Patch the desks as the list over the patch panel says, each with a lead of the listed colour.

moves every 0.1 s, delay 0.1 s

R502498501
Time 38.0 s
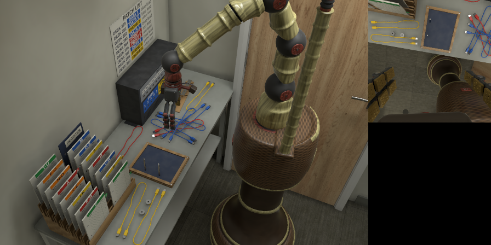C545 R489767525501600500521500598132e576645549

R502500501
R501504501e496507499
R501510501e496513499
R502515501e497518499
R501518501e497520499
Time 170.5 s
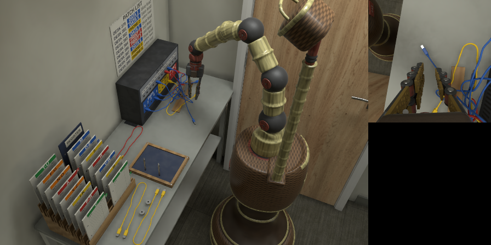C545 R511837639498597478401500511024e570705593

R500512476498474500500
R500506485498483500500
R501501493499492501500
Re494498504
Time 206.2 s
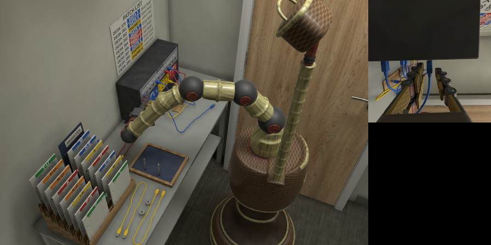C545 R450828620525503597500400503024e509752555

R501498498499500501500
R501495492496500501500
R503486485489500503500
R507474480480500506500
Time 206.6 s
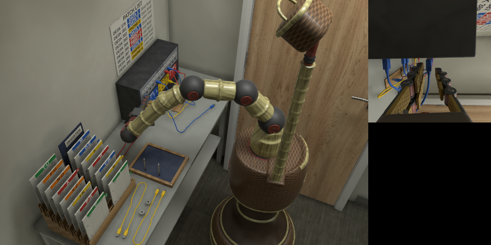C545 R450827618525508596500400508024e510751554

R512465483471501509500
R516461491463502512500
R514467501458503515500
R509479510457504519500
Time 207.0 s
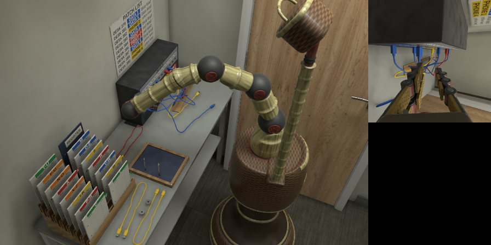C545 R455813612522553582515415551024e528726555

R505492516457505522500
R503500519458504524500
R500504519464502523500
R498508518472501520500
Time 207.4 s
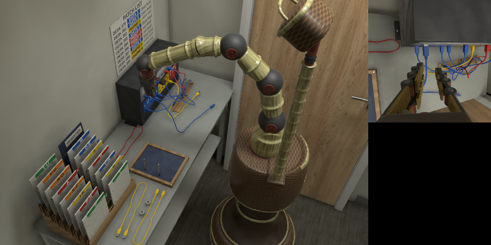C545 R456811618500594533538469587024e550708568

R496511515481501514500
R495511510489501508500
R496507505
R499502501499500501500
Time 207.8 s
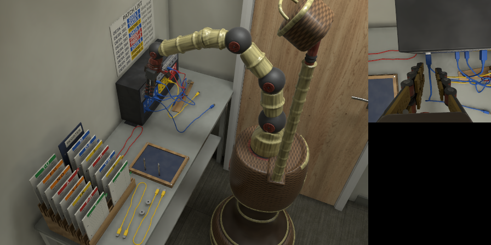C545 R454816623483598509542499591024e555707577

R501499500500500501500
hold
hold
R500501500
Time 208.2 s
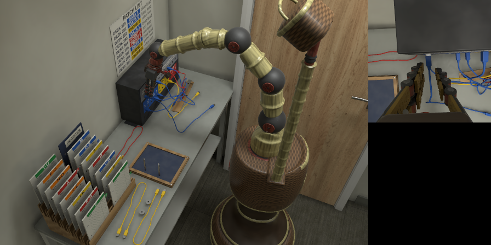C545 R454816624482598509542499591024e555707578

R499505500
R498508500499500500500
R497510501
R497511501
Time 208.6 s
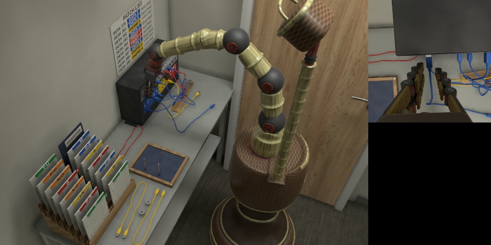C545 R453819624483598508542500591024e554708578

R498510500
R500506500
R501503500
hold
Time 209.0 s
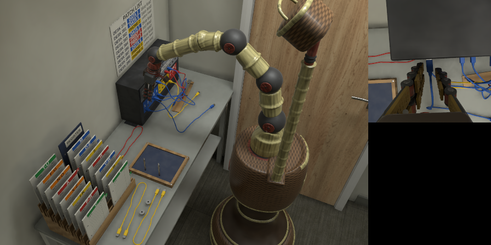C545 R452823624483598508542500591024e551710579

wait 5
R501498499
hold
hold
R501498500
R501498500500499500476
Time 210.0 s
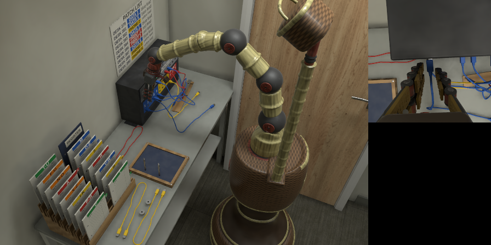C545 R452823624482598508542500591024e551710579

hold
hold
hold
hold
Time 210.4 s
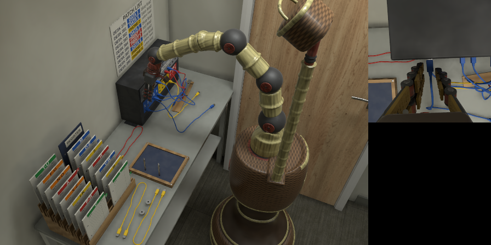C545 R452823624483598508542500591023e551710579

hold
hold
hold
hold
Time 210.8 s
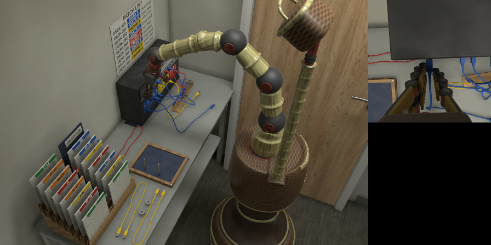C545 R452823624483598508542500591013e551710579

hold
hold
hold
R506498498
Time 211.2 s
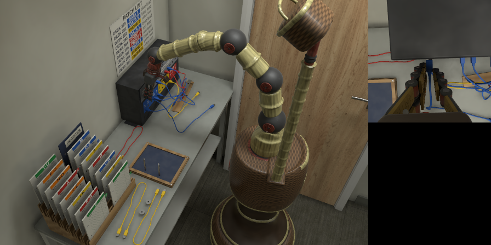C545 R452823624483598508542500591012e551710579

R513499497
R524503498
R532509503
R532516512
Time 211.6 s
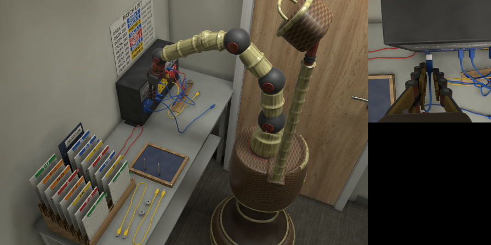C545 R458825623482598508542500591012e555708578

R530523519
R521528522500500499500
R511530521
R498529517
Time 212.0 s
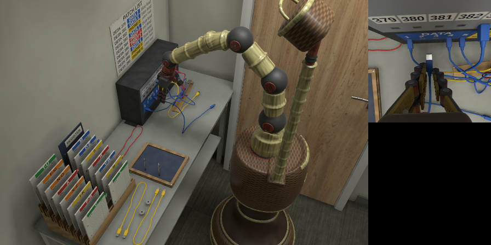C545 R469836632483598507542500591012e558709582

R489527513
R487519508
R491510504
R496502501
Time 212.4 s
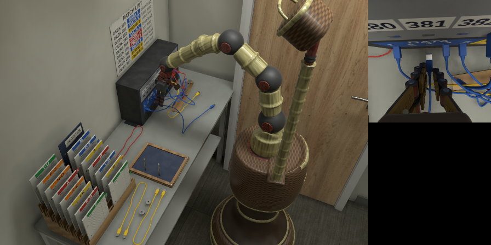C545 R464847637483598508542500591012e550716588

hold
hold
hold
hold
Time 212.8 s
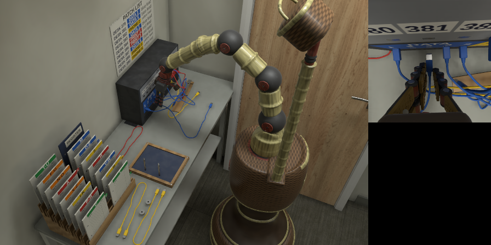C545 R464847637483598508542500591012e549717588

hold
hold
hold
R497498501
R494498503501500501500
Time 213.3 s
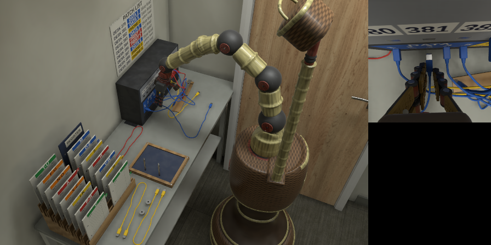C545 R464847637483598508542500591012e549717588

R495498503
R497499502
R497498502
R497498501
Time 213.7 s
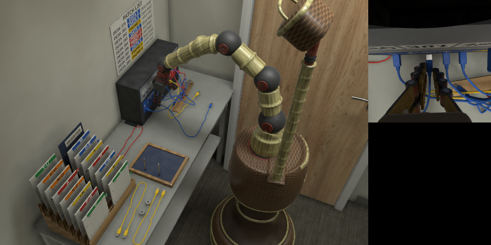C545 R461847639482598509542500591012e548718589

R497498501
R497499501
hold
hold
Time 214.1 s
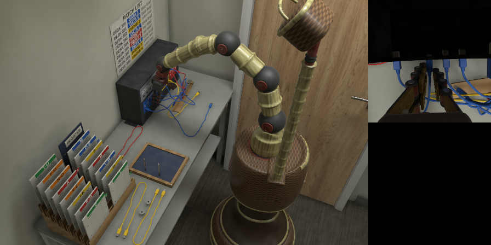C545 R459847639482598509542500591012e547719590

hold
R499498500
R497498501
R495498502
R494498503
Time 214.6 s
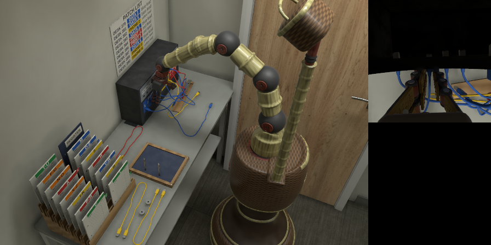C545 R459847640483598509542500591012e546719590

R492497503
R491497504
hold
hold
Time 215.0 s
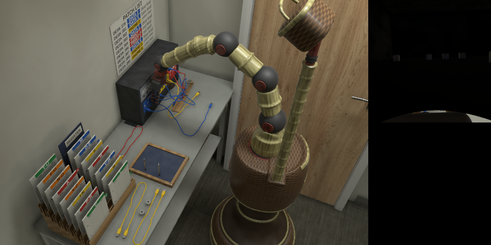C545 R458847640484598508542499591012e544720591

R496498502
R498498500
R499499500
R500499499
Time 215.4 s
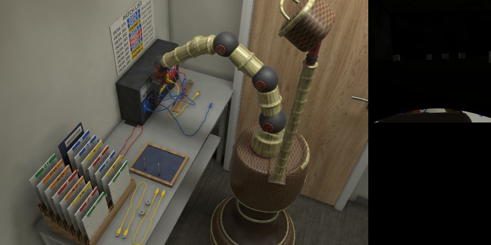C545 R458847640483598508542499591012e545720591

hold
hold
R500498500500500501511
hold
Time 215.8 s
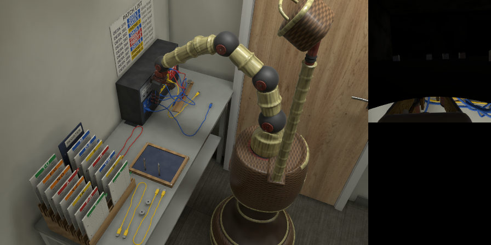C545 R458847640482598509542499591012e545720590

hold
hold
hold
hold
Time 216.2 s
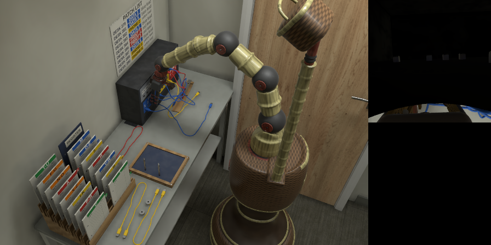C545 R457847640482598509542500591023e545719590

R502496498
R502494498
R504489498
R507483497
